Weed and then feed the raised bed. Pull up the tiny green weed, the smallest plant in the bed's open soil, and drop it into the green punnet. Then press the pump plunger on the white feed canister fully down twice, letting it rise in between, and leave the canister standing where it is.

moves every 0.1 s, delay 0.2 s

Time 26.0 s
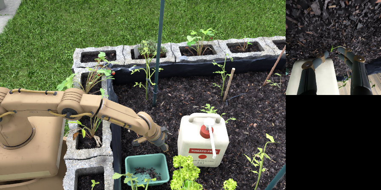C545 R518699388537588530468482593021t500482622i510517623m490518623e448631375

hold
hold
R500500499
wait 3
Rt500505500i500495500m500495500
hold
Rt500505500i500495500
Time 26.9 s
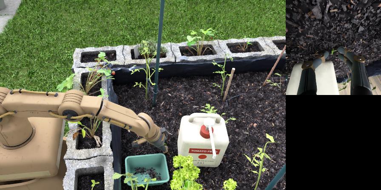C545 R518700388536589529468482593020t500482622i510517623m490517623e448632375

Rt500505500i500495500m500495500
Rt500505500i500495500m500495500
Rt500505500i500495500m500495500
Rt500505500i500494500m500495500
Rt500505500i500494500m500495500
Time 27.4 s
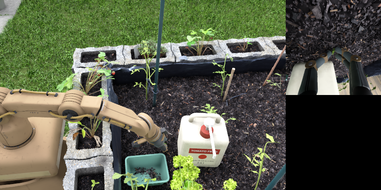C545 R518700388536589529468482593005t500490622i510509623m490510623e448632375

Rt500505500i500495500m500495500
Rt500502499i500498499m500499499
R500501500t500505497i500496498m500497498
hold
Rt500506497i500495498m500496499
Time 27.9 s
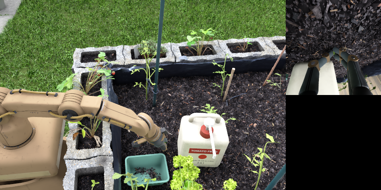C545 R518700388536588529468482593000t500493623i510506624m490507623e448632375

R501501500t500506498
hold
R501501500
hold
R501501500
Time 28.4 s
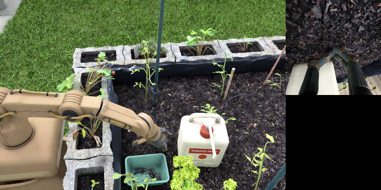C545 R518700388536588530468482593000t500493623i510505623m490506623e448632375

hold
R501501500
hold
hold
hold
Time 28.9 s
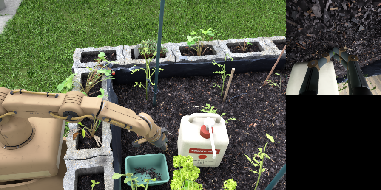C545 R518700389536589530468482593000t500493623i510505623m490506623e448633375

hold
R501500499
R501498499
R500495500
R500492500
R500489500
R500486500t500503499
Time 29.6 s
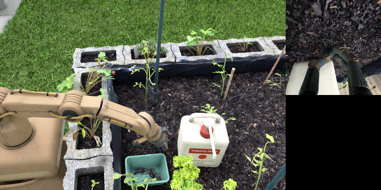C545 R519698388536588529468482593000t500495622i510505623m490506623e448631375

R500483500i500497499
R500482499
R500484499t500502499
R500489500t500502499
R500494500t500503498i500498499m500498499
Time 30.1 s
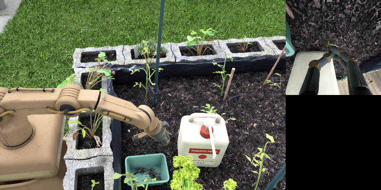C545 R519689388536589529468482593000t500496622i510502622m490504623e447625375

hold
hold
Rt500503499m500498499
Rt500502500i500499500
R500500499500502499500t500501500m500499500
R501500498501506499500t500498500i500502500m500501500
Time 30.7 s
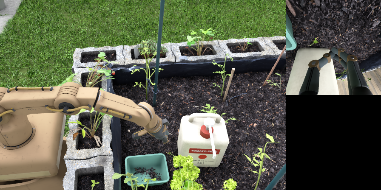C545 R519688389536589529468482593000t500497621i510502622m490504622e447624375

R501501498501511499500t500495500i500505500m500504500
R501502497501515498500t500495500i500506500m500504500
R501502497502518497500
R502502496502519497500m500502501
R502503496501519498500
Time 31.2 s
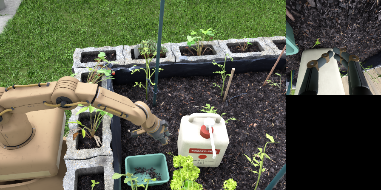C545 R519689387545587522489481598001t500492622i510507623m490508623e445618376

R501503496501518498500
R501503496502518498500
R502503496502519498500
R502503496502519498500
R502503495502519497500
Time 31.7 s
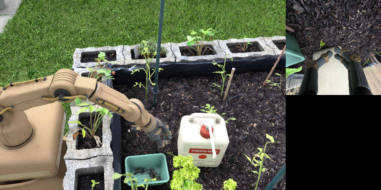C545 R520690385553584507522478595003t500491622i510509623m490509623e444615380

R502504495502519497500
R503504495502519498500
R503503495502519498500
R502504495501519498500
R503504494501519498500
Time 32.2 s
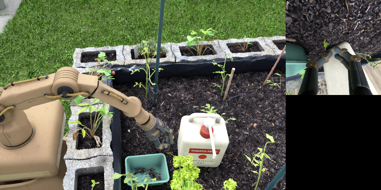C545 R522692382557582490552474581003t500491622i510509623m490509623e445617384

R503504494502519497500
R502504494502517497500
R502503496501513498500
R502502497501508499500
hold
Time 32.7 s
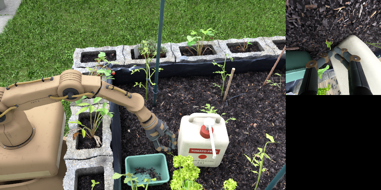C545 R523694379554580474573470561003t500491622i510509623m490509623e446623387

R500500499500501500500
R500500499
hold
hold
hold
R503504495499506497500
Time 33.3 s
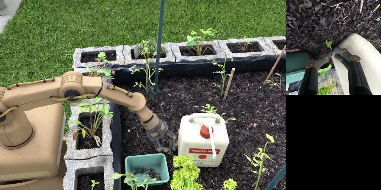C545 R523695379554580473575469558003t500491622i510509623m490509623e446624387

R505509491499510495500
R504511493499508496500
R502511497
R501509500
R500506500
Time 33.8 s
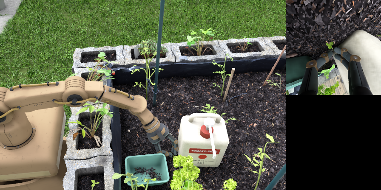C545 R525699376555576466579466551003t500491622i510509623m490508623e447631388

R498503501
R496501502
R493500504
R491500505
R489500506
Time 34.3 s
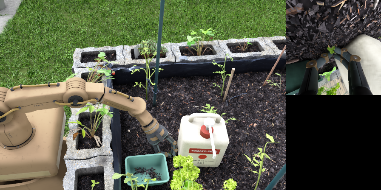C545 R524700377555576466579466551003t500491622i510509623m490508623e447631388

R487500506
R485500506
R485500505
R485500505
R485500506
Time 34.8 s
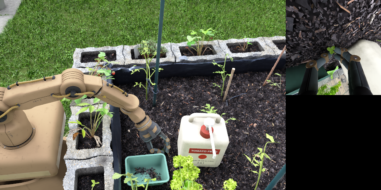C545 R516700381555576466579466551003t500491622i510509623m490508623e445623391

R485500506
R485500505
R486500505
R486501505
R487501504
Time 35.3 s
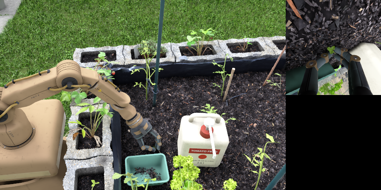C545 R508700384555576466579466551003t500491622i510509623m490508623e443617393

R488500504
R491500503t500499501
R493500502
R495500501
R497500501
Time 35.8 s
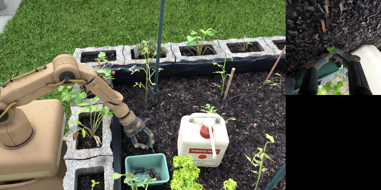C545 R502700386555576466579466551003t500491622i510509623m490508623e441614395

Rt500499500
hold
Rt500499500
Rt500499500
hold
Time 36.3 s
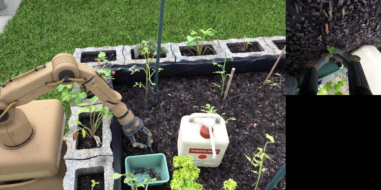C545 R502700387555576466579466551003t500491622i510509623m490508623e441614396

hold
R500495499t500492501i500506501m500506500
R501490499501501501500t500487500i500509500m500509500
R501491499504506502500t500491500
R501493499507510503500t500496500i500505500
R500495500509513504500
R500496500509515504500t500501500
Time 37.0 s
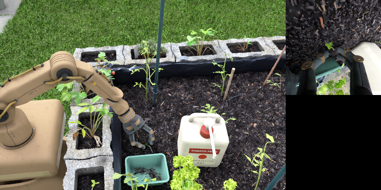C545 R502697386550580466584466542021t500481622i510517623m490516623e440611395

R501497500509515504500
R500498500510515504500
R500498500510515504500
R500499500510515504500
R500499500510514504500
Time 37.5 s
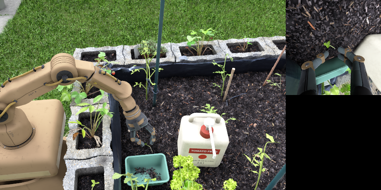C545 R501695387534589469594468511021t500481622i510517623m490517623e441613393

R500500500510514504500
R500500500510515504500
R500500500509515504500
R500500500509514504500
R500500500510514504500
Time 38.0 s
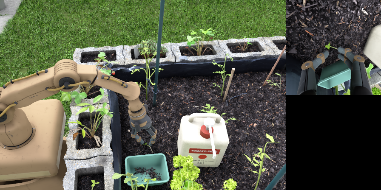C545 R501695387520596478595476479021t500481622i510517623m490517623e444616390

R499501500510515504500
R500501499510515504500
R500501499510514504500
R500501499509514504500
R500501500507512503500
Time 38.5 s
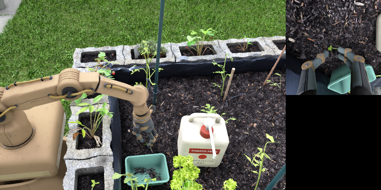C545 R501696388508599493587489451021t500481622i510517623m490517623e446622385

R500501500505508502500
R499501499503504501500
hold
hold
R501500500500500500500
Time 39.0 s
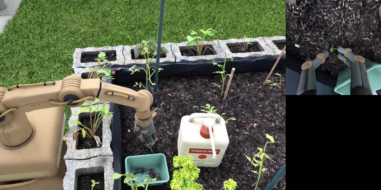C545 R500696388504600500579497439021t500481622i510517623m490517623e447625383

hold
hold
hold
R499503500500501500500
R498506501
R499508501
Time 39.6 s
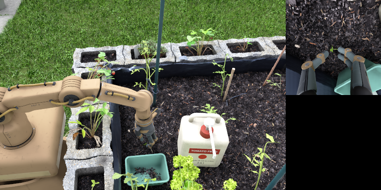C545 R501697388505600500579496439021t500481622i510517623m490517623e447625383

R500509500
R500508500
R500505500
hold
hold
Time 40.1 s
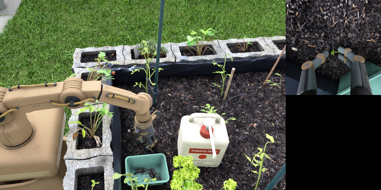C545 R500701388505600500579496439021t500481622i510517623m490517623e447627384

R500501499
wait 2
Rt500505500i500495500m500495500
hold
Ri500495500m500495500
Rt500505500i500495500m500494500
Rt500505500i500495500m500494500
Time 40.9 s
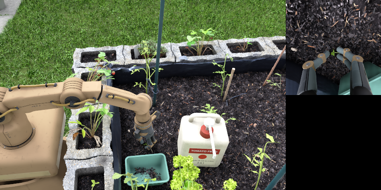C545 R500701388504600500579497439014t500485622i510513623m490513623e447627384

Rt500505500i500495500m500494500
Rt500505500i500494500m500494500
Rt500505500i500494500m500494500
Rt500506500i500495500
Rt500506500
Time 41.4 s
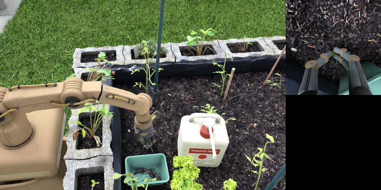C545 R500701388504600500579497439001t500490623i510506624m490505624e447627384

Rt500503498i500498498m500497498
Rt500505497i500496498m500496498
R501501500
R501499500t500506497i500495498m500495498
R500495500t500506498
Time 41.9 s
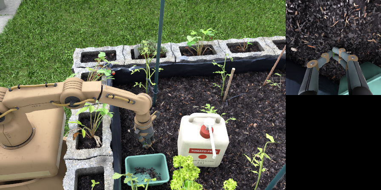C545 R500701388504600500579497439000t500492622i510504623m490504623e447627384

R500492499
R500488499
R500484499
R500481500
R500480500
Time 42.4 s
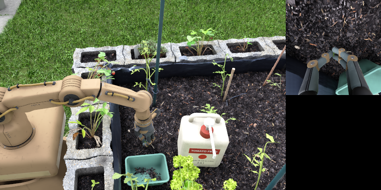C545 R500696388505600500579496439000t500493622i510504623m490503623e447624384

R500481500
R500486499
R500491499
hold
hold
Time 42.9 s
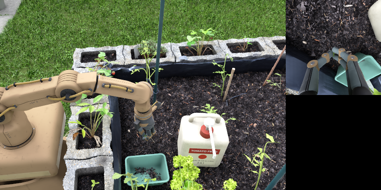C545 R500687388505600500579496439000t500493622i510504623m490503623e446620384

hold
R500491492500496500500
R499483482500492499500
R499482469499488499500
R498485460499484499500
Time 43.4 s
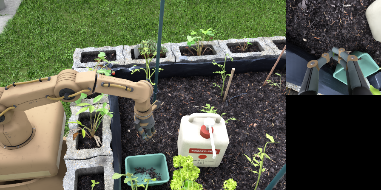C545 R500683385505600500582496443000t500493622i510504623m490503623e445617382

R498492455498482500500
R498500454498482500500
R498515459498483501500
R499526468498484501500
R499531482498488501500
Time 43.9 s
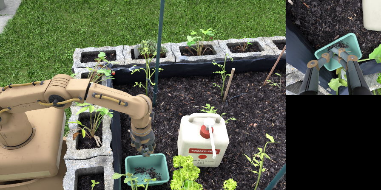C545 R499682362506600500596494472000t500493622i510504623m490503623e444616370

R500528493499492500500
R500520499499495500500
R500511500
hold
hold
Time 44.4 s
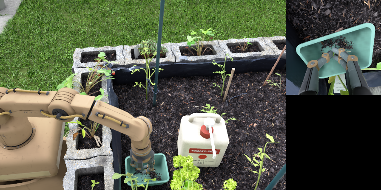C545 R499694358505600499599495486000t500493622i510504623m490503623e446623368

hold
Rt500503499i500498499m500497499
Rt500499500i500499500m500499500
Ri500501500m500501500
Rt500498500i500502500m500502500
Rt500498500i500503500m500503500
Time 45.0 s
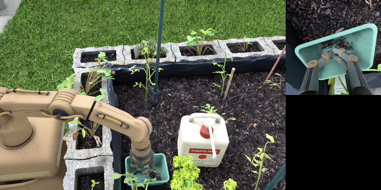C545 R499695358505600499599495486000t500491623i510505623m490504624e446623368

Rt500497500i500503500m500503500
Rt500492500i500509500m500510500
Rt500488500i500514500m500515500
hold
hold
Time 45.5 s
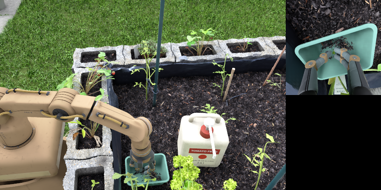C545 R499695358505600499599495486013t500484623i510512623m490512624e446623368

hold
hold
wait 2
R501491500499496499500t500506500i500494500m500494500
R502481500498491497500
R503471501497487495500t500506500m500494500
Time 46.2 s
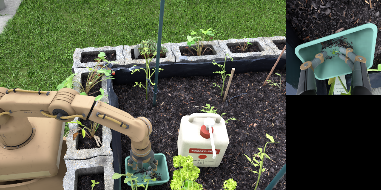C545 R499694358505600499599495487028t500478623i510521623m490521624e445622368

R504465502496484494500t500506500i500494500m500493500
R504463502495483494500t500506500i500494500m500494500
R505464501494483494500t500506500i500494500m500493500
R506465501494483494500t500506499i500494499m500493499
R506466502495484494500t500506499i500494499m500493499
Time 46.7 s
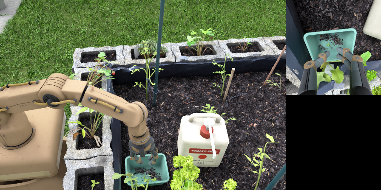C545 R501677358516598494598485515010t500487623i510512624m490512624e440607370

R507468503494484494500t500506500i500494500m500494500
R508469503494483494500t500505500m500496500
R508471503494483494500t500502499i500499499m500498499
R509472503493484493500t500510495i500492496m500491496
R510473503493484493500t500518489i500486492m500485492
